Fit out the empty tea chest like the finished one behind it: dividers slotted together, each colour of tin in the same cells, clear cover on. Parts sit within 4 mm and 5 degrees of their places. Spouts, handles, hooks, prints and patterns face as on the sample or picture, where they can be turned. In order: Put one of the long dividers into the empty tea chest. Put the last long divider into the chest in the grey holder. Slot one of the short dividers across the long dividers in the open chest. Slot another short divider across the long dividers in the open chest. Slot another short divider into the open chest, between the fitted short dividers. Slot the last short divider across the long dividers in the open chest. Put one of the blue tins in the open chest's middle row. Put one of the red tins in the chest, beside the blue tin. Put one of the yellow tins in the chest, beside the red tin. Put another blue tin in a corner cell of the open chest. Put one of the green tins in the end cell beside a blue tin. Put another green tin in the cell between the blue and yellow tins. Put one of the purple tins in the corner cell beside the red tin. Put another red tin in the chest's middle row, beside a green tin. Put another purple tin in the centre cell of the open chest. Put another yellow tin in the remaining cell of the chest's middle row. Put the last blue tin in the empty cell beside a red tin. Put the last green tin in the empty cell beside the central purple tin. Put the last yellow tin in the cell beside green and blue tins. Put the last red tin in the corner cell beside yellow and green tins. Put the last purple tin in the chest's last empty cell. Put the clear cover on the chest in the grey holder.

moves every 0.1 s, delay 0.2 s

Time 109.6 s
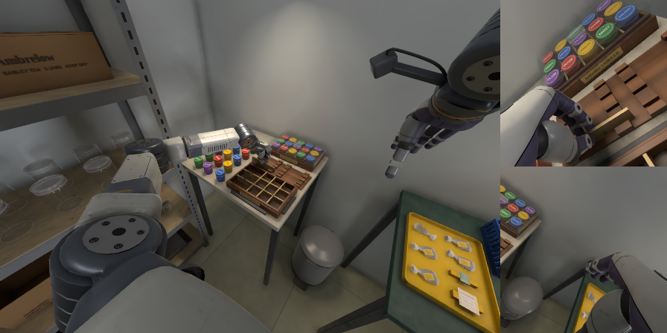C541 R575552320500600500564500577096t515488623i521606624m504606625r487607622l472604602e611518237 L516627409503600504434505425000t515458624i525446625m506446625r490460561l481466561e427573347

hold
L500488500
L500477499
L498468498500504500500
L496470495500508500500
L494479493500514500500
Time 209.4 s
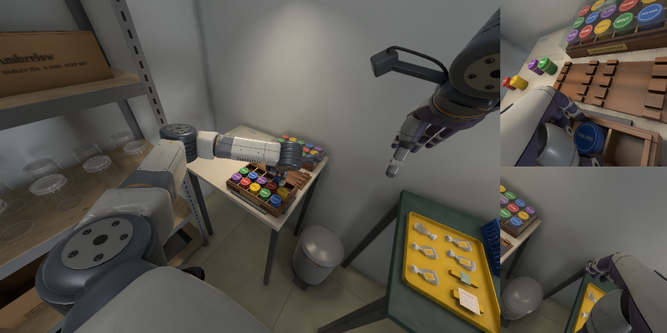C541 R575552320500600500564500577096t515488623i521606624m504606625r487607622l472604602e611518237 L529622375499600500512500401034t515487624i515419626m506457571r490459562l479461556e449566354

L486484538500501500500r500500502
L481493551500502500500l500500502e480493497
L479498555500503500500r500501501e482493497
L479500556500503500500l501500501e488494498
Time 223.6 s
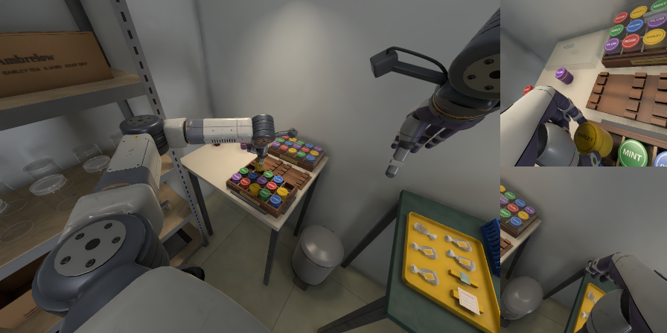C541 R575552320500600500564500577096t515488623i521606624m504606625r487607622l472604602e611518237 L510609389500600500511500401023t515480624i515429626m507455562r490457556l478458551e430558350

hold
L500508501500499500500
L499517502500498501500
L499522502
L500520501
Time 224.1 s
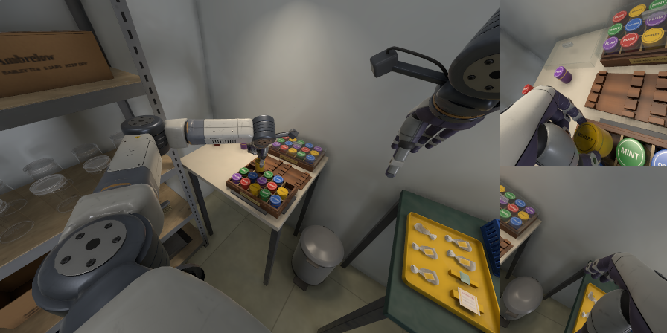C541 R575552320500600500564500577096t515488623i521606624m504606625r487607622l472604602e611518238 L510611390500600500512500401023t515480624i515429626m507455562r490457556l478458551e431559351

L500521500501500500500
L500521499
L500515500
L500507500
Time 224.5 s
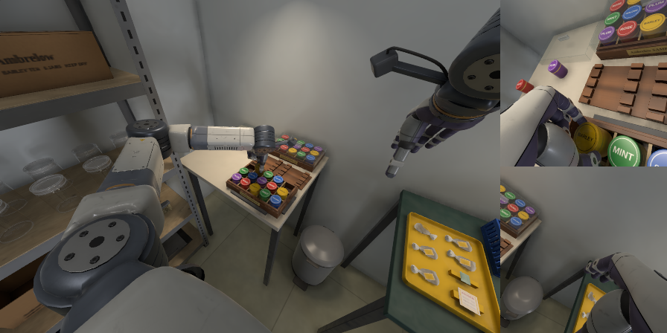C541 R575552320500600500564500577096t515488623i521606624m504606625r487607622l472604602e611518237 L510619390499600501512501401023t515480624i515429626m507455562r490457556l478458551e432562351

hold
hold
Lt501494499i501506499
Lt500501500i500501500
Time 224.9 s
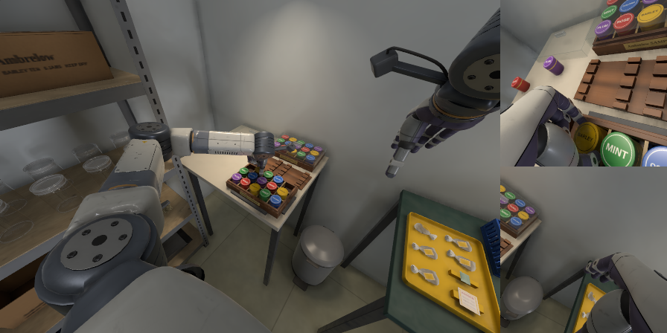C541 R575552320500600500564500577096t515488623i521606624m504606625r487607622l472604602e611518237 L510622390499600501512501401025t515481624i515428626m507455562r490457556l478458551e432563351

Lt500502500i500498500
Lt500504500i500496500
Lt500507500i500491500m500501503r500501502l500501501
Lt500506500i500493500m500501506r500500504l501502505
Lt500502500i500496500r500501505l500501503
Lm500500506r500501503l501502504
L500493500m500500506r500503504l501502503
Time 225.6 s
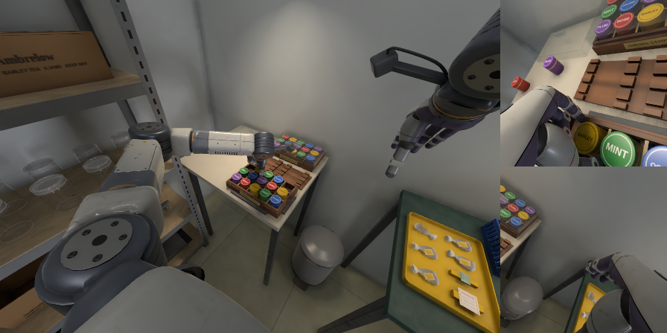C541 R575552320500600500564500577096t515488623i521606624m504606625r487607622l472604602e611518237 L510622390499600501512501401034t515487624i515420626m507456566r490457559l478460554e432563351

L500480500r500501504
L500471500m499500503r500501504l500500502
L500470500e497487500
L500477500m500500501r500500502l500500501
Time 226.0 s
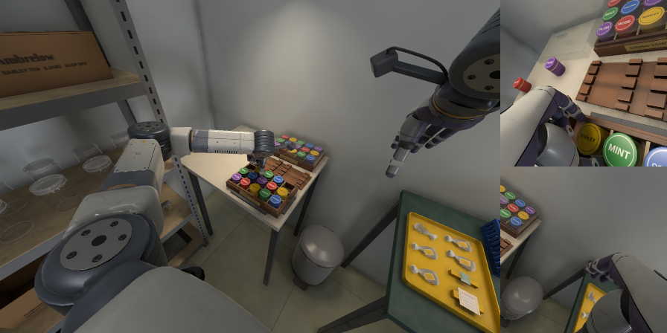C541 R575552320500600500564500577096t515488623i521606624m504606625r487607622l472604602e611518237 L510617390499600501512501401033t515486624i515420626m507456573r490460564l479462557e431561350

Ll500500501
L500498500
hold
hold
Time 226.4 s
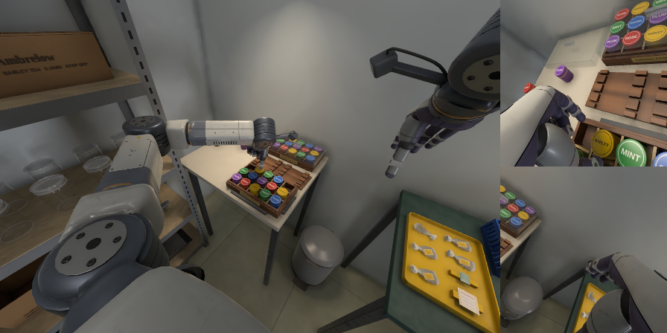C541 R575552320500600500564500577096t515488623i521606624m504606625r487607622l472604602e611518237 L510610390499600501512501401033t515486624i515420626m506456574r490460566l478461559e431558351

B500500499
B500501491
B500504475
L501500500 B500507458
B499509445
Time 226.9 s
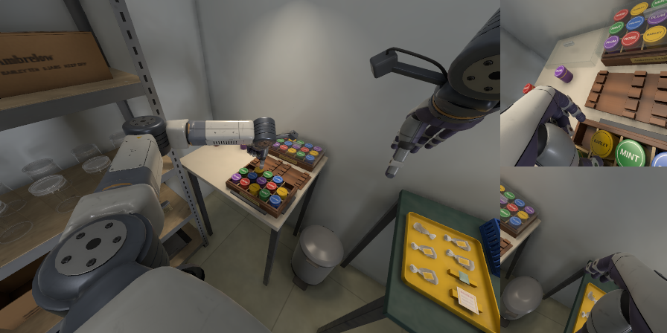C541 R575552320500600500564500577096t515488623i521606624m504606625r487607622l472604602e612518236 L510610390499600501512501401033t515486624i515420626m506456574r490460566l478461559e433558352

B499509436
B499510433
B498510436
B498509444
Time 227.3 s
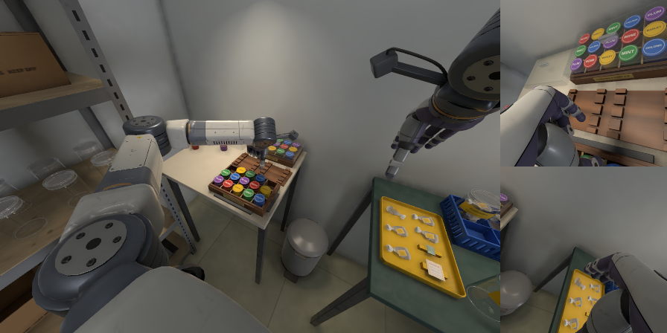C541 R575552320500600500564500577096t515488623i521606624m504606625r487607622l472604602e612518235 L510610390499600501512501401033t515486624i515420626m506456574r490460566l478461559e434558352

B498506456
B499503473
hold
hold
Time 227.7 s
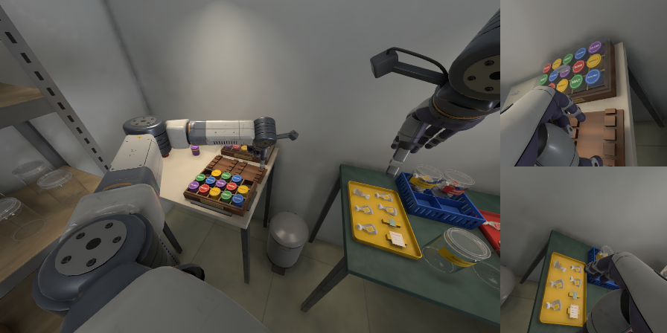C541 R575552320500600500564500577096t515488623i521606624m504606625r487607622l472604602e612518237 L510610390499600501512501401033t515486624i515420626m506456574r490460566l478461559e432558351

hold
hold
hold
hold
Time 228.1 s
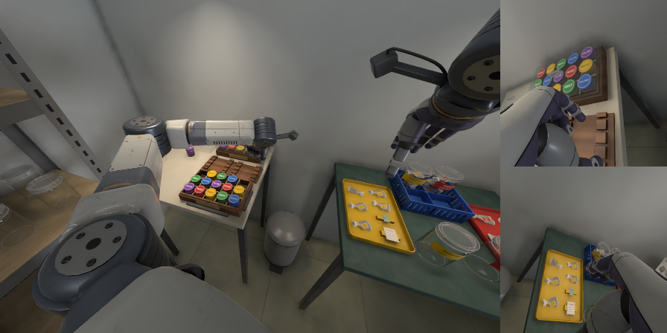C541 R575552320500600500564500577096t515488623i521606624m504606625r487607622l472604602e612518237 L510610390499600501512501401033t515486624i515420626m506456574r490460566l478461559e431558350

hold
hold
L486500504500498500500
L471500509500496500500
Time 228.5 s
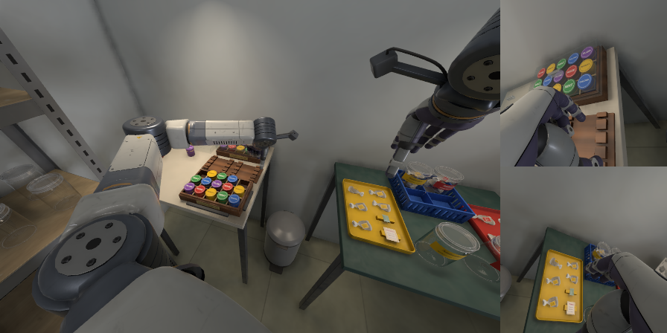C541 R575552320500600500564500577096t515488623i521606624m504606625r487607622l472604602e611518237 L510610390499600501512501401033t515486624i515420626m506456574r490460566l478461559e431558351

L456501514500494500500
L449501516500493500500
L444502517500493500500
L444502517500493500500
